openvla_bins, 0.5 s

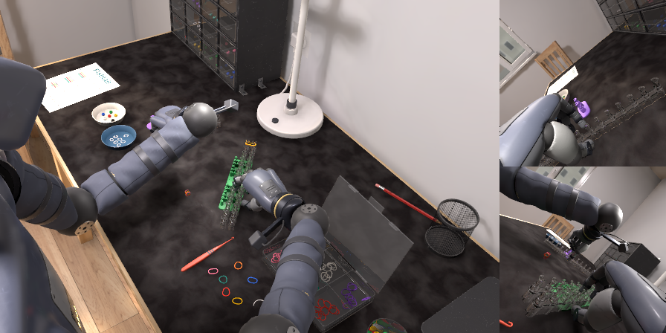R -18 65 1123, -37 23 90, -46 -89 3, 11, tips 15 29 124, 15 66 125, 6 44 74, -10 40 66, -21 39 59. L -192 -70 1250, -20 56 81, 58 73 -36, 11, tips 15 -29 124, 15 -65 125, 6 -44 74, -10 -40 66, -21 -39 60. Camera 850, 5 -72 -69

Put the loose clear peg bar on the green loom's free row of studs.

128 129 129 128 128 128 18 128 133 126 128 123 127 128 128 127 128 128 126 128 128 127 128 130 130 128 128 128 29 128 128 128 128 128 128 128 128 128 128 128 128 128 128 128
